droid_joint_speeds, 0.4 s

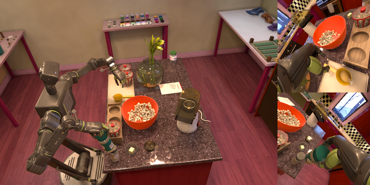R joints 125 85 -82 115 94 -81 18, 408 -363 1250, 21 0 -98, 95 25 20, 56, tips 15 10 124, 25 82 126, 6 81 125, -10 43 56, -22 41 51. L joints 78 58 -50 110 87 -83 10, 470 220 1135, 0 -1 -100, -78 62 0, 22, tips 15 -21 124, 15 -72 125, 6 -44 74, -10 -40 66, -22 -39 60. Torso joints 451. Base. Camera 699 -1150 2267, -5 75 -66, 100 0 -7

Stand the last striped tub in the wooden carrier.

[0.01, -0.01, 0.01, -0.02, 0.01, -0.01, 0.00, 0.57, 0.000, 0.000, 0.000, 0.000, 0.000, 0.000, 0.000, 0.000, 0.000, 0.000, 0.000, 0.000, 0.000, 0.000, 0.000, -0.07, 0.40, -0.01, -0.37, 0.22, 0.13, -0.59, 0.77, 0.000, 0.000, 0.000, 0.000, 0.000, 0.000, 0.000, 0.000, 0.000, 0.000, 0.000, 0.000, 0.000, 0.000, 0.000, -0.006, 0.000, 0.000, 0.000]
